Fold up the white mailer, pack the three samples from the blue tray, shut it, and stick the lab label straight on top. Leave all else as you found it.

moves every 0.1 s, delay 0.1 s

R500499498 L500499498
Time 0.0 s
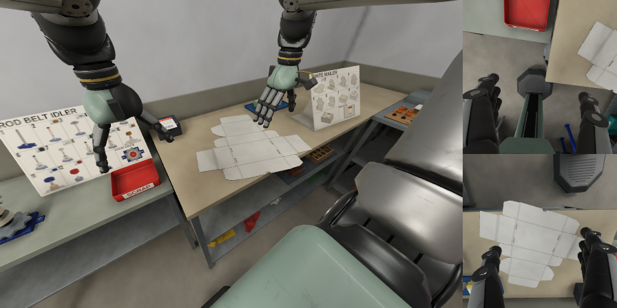C542 R536558368500600501419501441126t500425645i523574647m500574647r477574647e581486307 L441558321500600499581501559126t500576645i523426647m500426647r477426647e424483245 E464542

R500498498 L500498498
R500494498e498495502 L500495498e501496502
R500489499e499490502 L500490499e500490502
R499484498e499485502 L500484498e500485502
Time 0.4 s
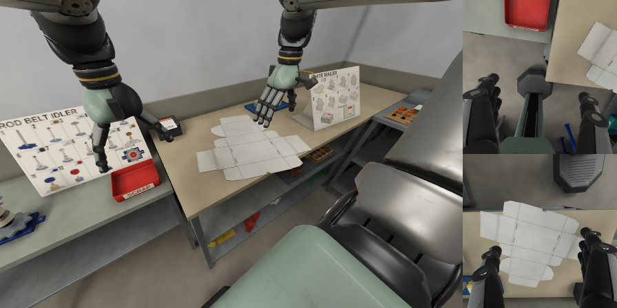C542 R536558368500600500419501441126t500425645i523574647m500574647r477574647e581486307 L441558321500600499581501559126t500576645i523426647m500426647r477426647e425483245 E464542

R499480498e498481502 L500480498e501482502
R500475498e497478501 L500476498e502479501
R500473498e496477500 L499473498e505478501
R500475499e497478500 L500476498e503479501
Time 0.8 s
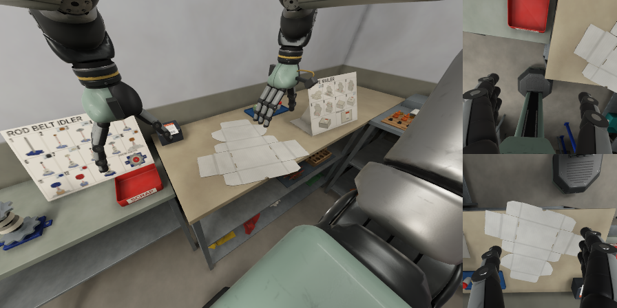C542 R536557368500600500419501441126t500425645i523574647m500574647r477574647e581486307 L441557321500600499581501559126t500576645i523426647m500426647r477426647e425484245 E464542

R500476499e497478501 L500477499e502480502
R500478499e498479501 L500478499e501480502
R499480498e499480502 L499480499e501480502
R500480498e499480502 L499480498e500480502
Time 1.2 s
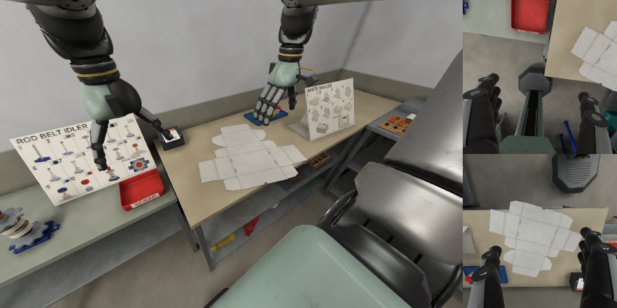C542 R535556368500600500419501441126t500425645i523574647m500574647r477574647e580485307 L441557321500600499581501559126t500576645i523426647m500426647r477426647e426483245 E464542

R500478498e499479502 L500478498e501480502
R500476498e498478501 L500477498e501479501
R500478498e499480502 L500479498e501480502
R500478498e498479502 L500478498e501480502
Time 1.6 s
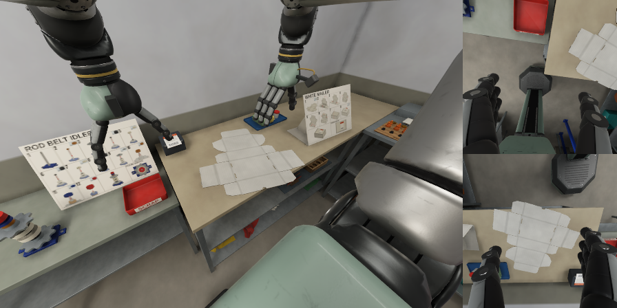C542 R536556368500600500419501441126t500425645i523574647m500574647r477574647e580485307 L441556321500600499581501559126t500576645i523426647m500426647r477426647e426483245 E464542

R499478499e498479502 L500479498e501480502
R499477499e498479502 L500478498e501479502
R500478498e499479502 L499478498e501480502
R500479498e499480501 L500479498e501480502
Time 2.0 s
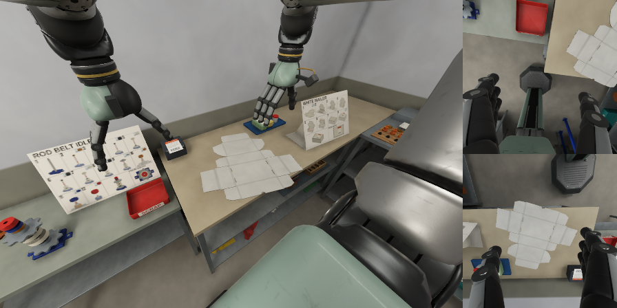C542 R536556368500600500419501441126t500425645i523574647m500574647r477574647e580485307 L441556321500600499581501559126t500576645i523426647m500426647r477426647e426483245 E464542

R500479498e498480501 L500479498e501481502
R500478498e498479501 L500478498e502480502
R500479498e499480502 L500479498e501480502
R499478498e499480502 L500479498e501480502
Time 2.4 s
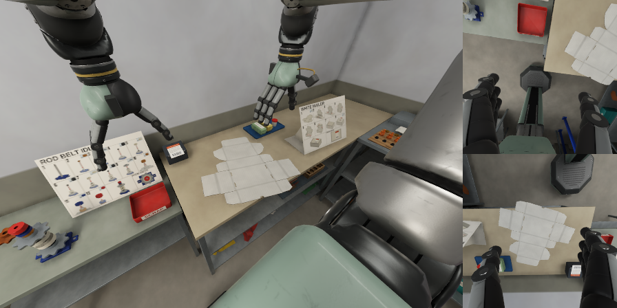C542 R536556368500600500419501441126t500425645i523574647m500574647r477574647e580486306 L442556321500600499581501559126t500576645i523426647m500426647r477426647e426484245 E464542

R499479498e498480502 L500479498e501481502
R500481498e499481502 L499481498e500482502
R500485498e501483504 L499486498e497483503
R500490498e501488504 L500491498e497489503
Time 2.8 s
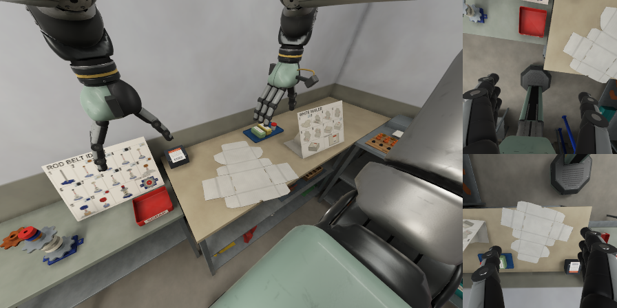C542 R536557368501600500419501441126t500425645i523574647m500574647r477574647e581485307 L441557321500600499581501559126t500576645i523426647m500426647r477426647e425483245 E464542

hold
hold
hold
hold
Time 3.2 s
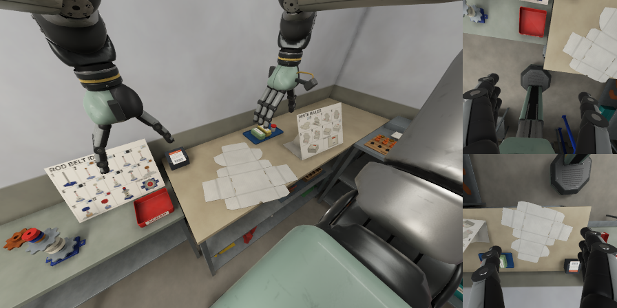C542 R536558368500600500419501441126t500425645i523574647m500574647r477574647e581486307 L442558321500600499581501559126t500576645i523426647m500426647r477426647e424483245 E464542

hold
R495516491498501505500t500503500i500497500m500497500r500497500e511507502 L497512494501488496500t500497500i500503500m500503500r500503500
R490536485496502509500t500506500i500494500m500494500r500494500e526521507 L495526490502477493500t500493500i500507500m500507500r500507500
R487544482495503511500t500509500i500491500m500491500r500491500 L493532489502472491500t500490500i500509500m500509500r500509500
R487542483495503511500t500510500i500490500m500490500r500490500 L493531489502472491500t500490500i500510500m500510500r500510500
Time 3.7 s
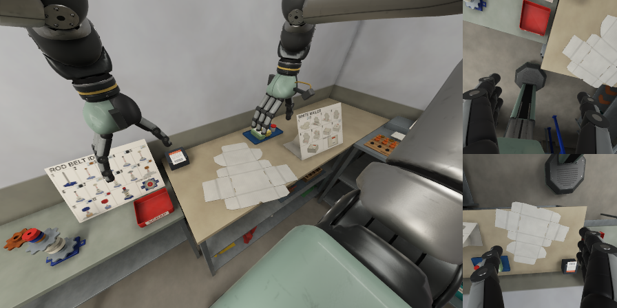C542 R533566366494600497419494442125t500428645i523570647m500570647r477570647e586490308 L440564319505600501570496572125t500572645i523430647m500430647r477430647e414488245 E464542

R489541483495502511500t500510500i500490500m500490500r500490500 L494531489501473491500t500491500i500510500m500510500r500510500
R490542482494502511500t500508499i500490499m500490499r500490499 L495530488500473491500t500492500i500511500m500511500r500511500
R490543482494503512500t500506499i500489499m500489499r500489499 L495531488499472490500t500494500i500511500m500511500r500511500
R490542483495503511500t500506500i500489500m500489500r500489500 L494530489498473489500t500494500i500511500m500511500r500511500e467530489
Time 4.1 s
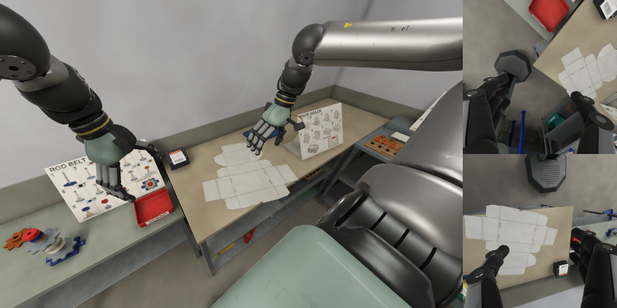C542 R528588358475596488419473448098t500440645i523556647m500556647r477556647e604514316 L438580315518598508528487595098t500560646i523444647m500444647r477444647e389504240 E464542

R489543482494502511500t500507500i500489500m500489500r500489500 L493531488497473489500t500493500i500511500m500511500r500511500
R489539483494502510500t500508499i500489500m500489500r500489500 L493531488496474489500t500492499i500511500m500511500r500511500
R492524489497501506500t500509500i500489500m500489500r500489500 L493532489496474488500t500491499i500511500m500511500r500511500
R497507495t500509500i500489500m500489500r500489500 L493531489495474488500t500491500i500512500m500512500r500512500
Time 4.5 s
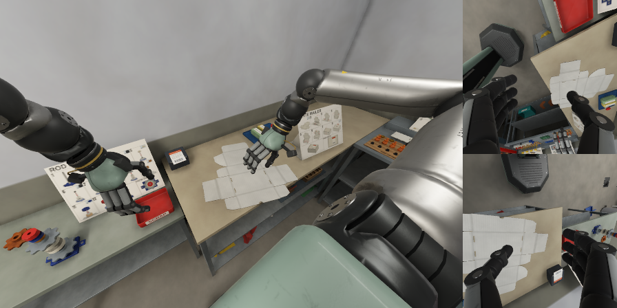C542 R523606351460590481423456454078t500447645i523542646m500542646r477542646e611532317 L435594311529595513486491599078t500553645i523458647m500458647r477458647e376519234 E464542

Rt500510500i500488500m500488500r500488500 L493531488494474488500t500490500i500512500m500512500r500512500
Rt500510500i500494500m500494500r500494500 L494529489494476488500t500490500i500505500m500505500r500505500
Rt500510500i500495500m500495500r500495500 L497517493497486492500t500490500i500505500m500505500r500505500
Rt500510500i500496500m500496500r500496500 Lt500490500i500504500m500504500r500504500
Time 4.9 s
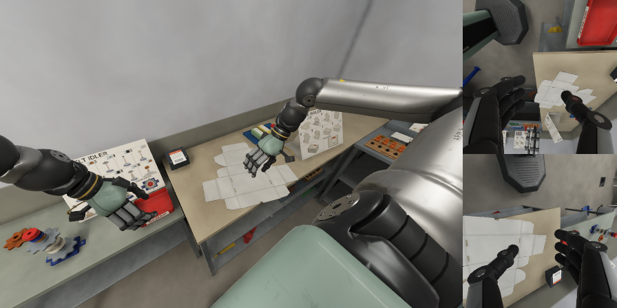C542 R523606351460590482423456453056t500457645i523532647m500532647r477532647e611532318 L433607307540590518451504587057t500542645i523468647m500468647r477468647e369532228 E464542

Rt500511500 L501499499500500500500t500489500
Rt500503500 Lt500497499i500503499m500503499r500503499
Rt500509498i500494499m500494499r500494499 Lt500491498i500506499m500506499r500506499
R500499498t500502500i500499500m500499500r500499500 Lt500498500i500500499m500500499r500500499
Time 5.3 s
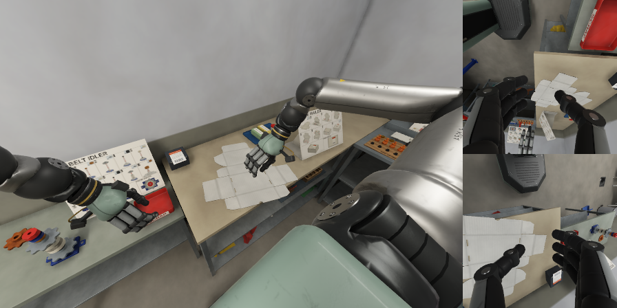C542 R523606351460590482423456453044t500466645i523528647m500528647r477528647e611532317 L433607307540590518450505587044t500534645i523472647m500472647r477472647e368532228 E464542

R500499497t500503500 L498499497t500497500i500501500m500501500r500501500
R500498496i500502500m500502500r500502500 Li500497501m500497501r500497501
Ri500502500m500502500r500502500 L500499497
Rt500501500 Li500499500m500499500r500499500
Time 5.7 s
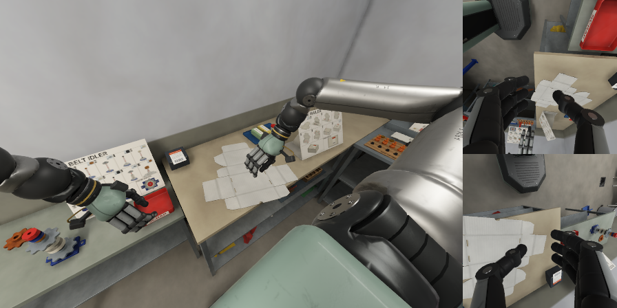C542 R523606351460590482423456453040t500469645i523527646m500527646r477527646e611531317 L433607307540590518450505587040t500530645i523473646m500473646r477473646e369532228 E464542

hold
L499499499
B500498499
B502491497
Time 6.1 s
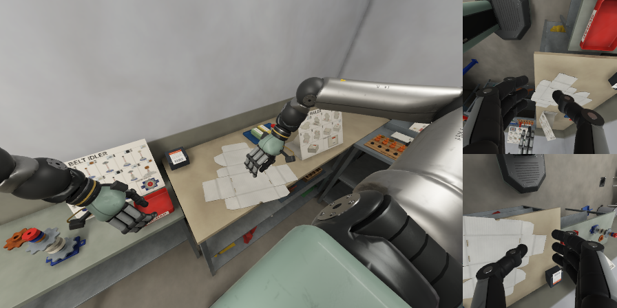C542 R523606351460590482423456453040t500470645i523528646m500528646r477528646e611531317 L433607307540590518450505587040t500530645i523472646m500472646r477472646e368532227 E464542

R501499498 B505480494
B507468490
B509458487
B510451484
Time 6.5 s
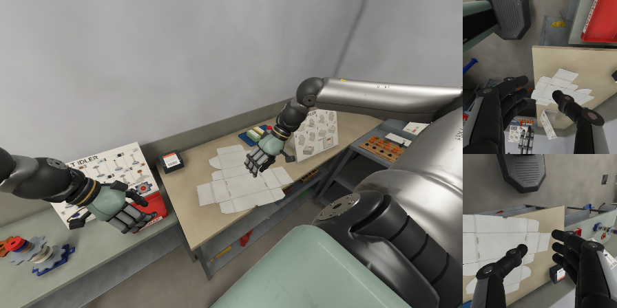C542 R524606351460590482423457453040t500470645i523528646m500528646r477528646e613531318 L434607307541589519450505587040t500530645i523472646m500472646r477472646e370532229 E464542

B511446482
B512443481
B513441481
B512443482
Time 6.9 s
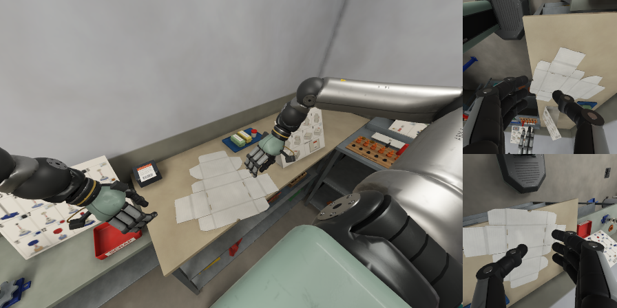C542 R523606351460590482423456453040t500470645i523528646m500528646r477528646e611531317 L433607306540590518450505587040t500530645i523472646m500472646r477472646e368532227 E464542

B511444482
B510450483
B509457486
B507466489
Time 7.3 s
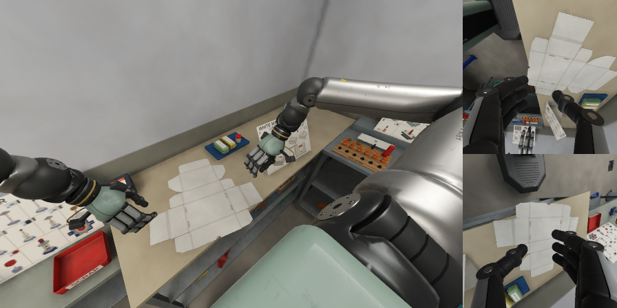C542 R523606350460590481423456454040t500470645i523528646m500528646r477528646e608531315 L433607306540590518450505587040t500530645i523472646m500472646r477472646e366532224 E464542

B505477492
L497499495 B503488496
hold
hold
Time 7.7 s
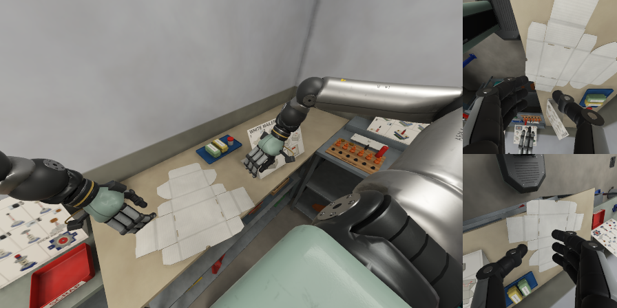C542 R522606350460590482423456453040t500470645i523528646m500528646r477528646e610531316 L432607306540590518450505587040t500530645i523472646m500472646r477472646e367532225 E464542

hold
hold
hold
hold
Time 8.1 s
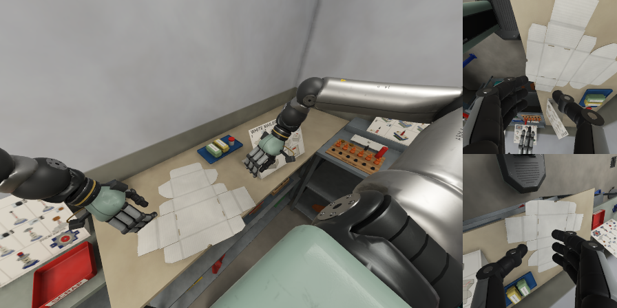C542 R523606351460590482423456453040t500470645i523528646m500528646r477528646e612531318 L433607307540590518450505587040t500530645i523472646m500472646r477472646e369532228 E464542

hold
R499499497500500500500
hold
hold
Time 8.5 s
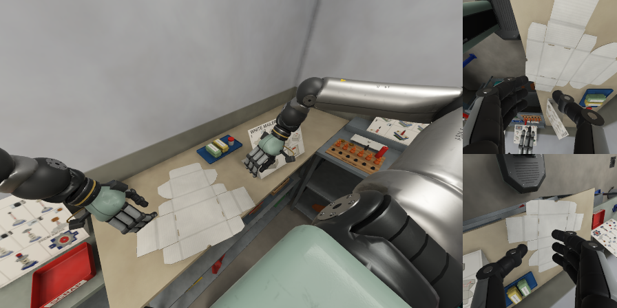C542 R523606351460590482423456454040t500470645i523528646m500528646r477528646e611531317 L433607306540590518450505587040t500530645i523472646m500472646r477472646e368532227 E464542

E509507
E533526
E563550
E585568
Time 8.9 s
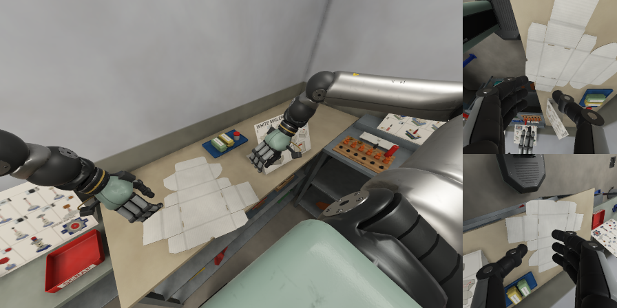C547 R536605348458590486418456462040t500470645i523528646m500528646r477528646e620530305 L442605314542590514460505592040t500530645i523472646m500472646r477472646e369530243 E470547

E588570
E567553
hold
hold
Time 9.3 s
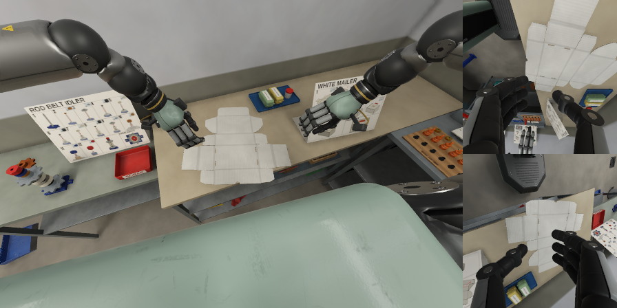C561 R571600335456590500411456489040t500470645i523528646m500528646r477528646e637525268 L470601331544590500490505599040t500530645i523472646m500472646r477472646e379526286 E488561

hold
hold
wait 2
R498502497500500501500 L499502498499498499500
R493518494500501505500 L496513496495490496500
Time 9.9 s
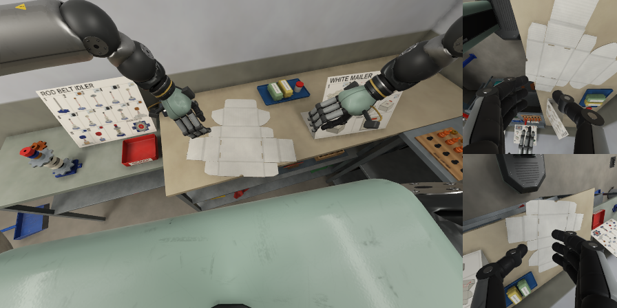C562 R572600334456590501411456491040t500470645i523528646m500528646r477528646e638525266 L472601332544590499492505600040t500530645i523472646m500472646r477472646e380525288 E489562

R488535492499502510500 L493525495489481493500
R485542490499502512500 L491531494486477492500
R485544490499503512500 L491532494486476492500
R485544489499503512500 L491532493485477491500
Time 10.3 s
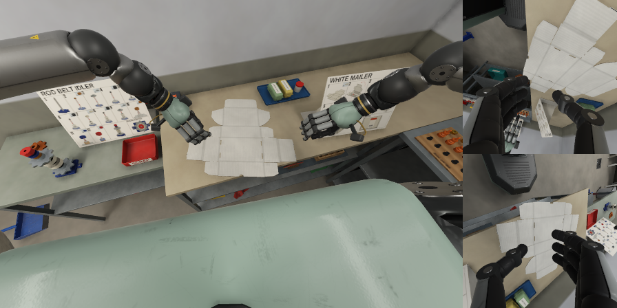C562 R568616330443582500418443494040t500470645i523528646m500528646r477528646e639530265 L470612330553585499466523591040t500530645i523472646m500472646r477472646e373539284 E489562

R486543489499503512500 L491532493484478491500
R486543490499502513500 L491533493483478492500e489527487
R485545490498502513500 L492533493482478492500e491526485
R485545490498502512500 L492532494482479491500e492526486
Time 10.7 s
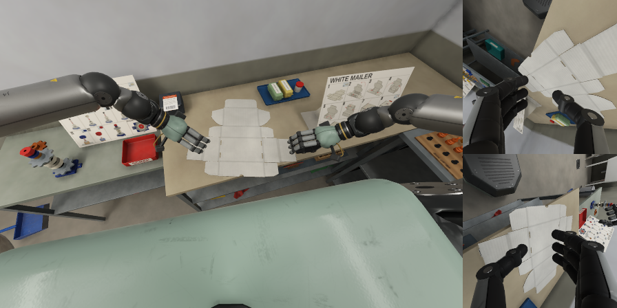C562 R562632327431572501428431498040t500470645i523528646m500528646r477528646e640537268 L467624328563578499445545571040t500530645i523472646m500472646r477472646e368548279 E489562

R487541491498502511500 L491532494482480491500
R492525494499502507500 L491532494481481492500
R497509496 L491533493480481492500
L492532493479481491500
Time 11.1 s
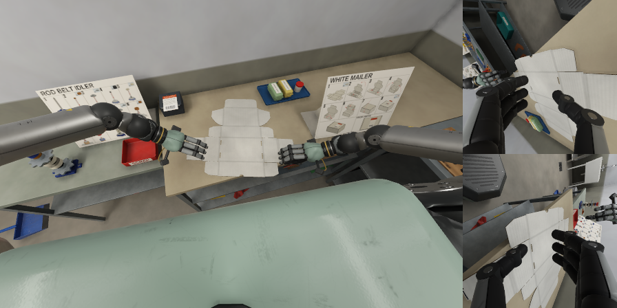C562 R557649324420560501440420502040t500470645i523528646m500528646r477528646e639551272 L464638326572569499436568535040t500530645i523472646m500472646r477472646e365559273 E489562

L492530493480483492500
L495518496488490495500
hold
L500499500
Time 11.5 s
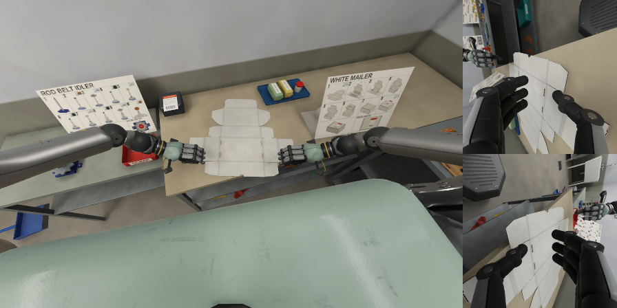C562 R557649324420560501440420502040t500470645i523528646m500528646r477528646e639551272 L462650324580560499440580501040t500530645i523472646m500472646r477472646e366569269 E489562

L500499499
hold
R499499499
hold
hold
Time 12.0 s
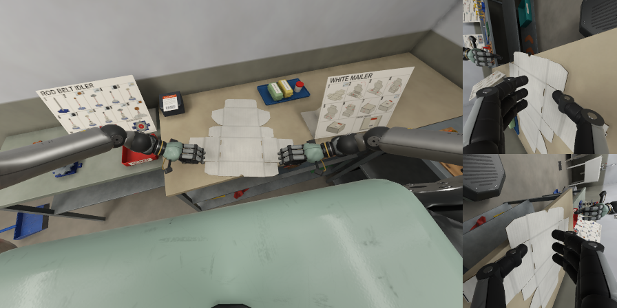C562 R557649324420560501440420502040t500470645i523528646m500528646r477528646e639551272 L462650324580560499440580501040t500530645i523472646m500472646r477472646e365569269 E489562

R500499500 L501499499
hold
hold
hold
R502515499501499500500 L503513499
